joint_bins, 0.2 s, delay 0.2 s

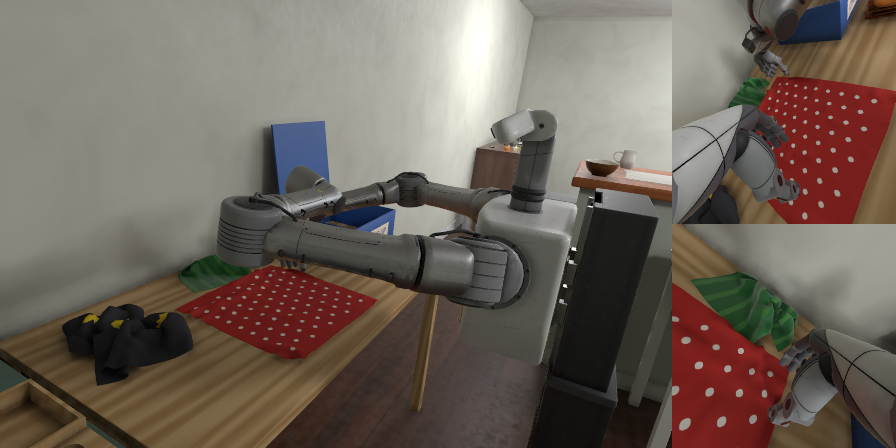R joints 77 45 -79 82 63 -65 63, 791 -178 852, -15 1 -99, 99 -3 -15, 62, tips 12 12 134, 25 90 136, 6 90 135, -11 91 132. L joints 87 52 -73 122 78 -75 57, 570 55 956, -22 15 -96, -81 53 27, 63, tips 12 -11 134, 25 -90 135, 7 -90 135, -11 -91 131. Torso joints 624. Base. Camera -34 971 1426, 46 -84 -31, -86 -50 7

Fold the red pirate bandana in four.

128 129 128 129 127 128 128 153 128 128 128 128 128 128 128 128 128 128 128 128 127 133 128 118 126 129 129 154 128 128 128 128 128 128 128 128 128 128 128 128 128 128 128 128
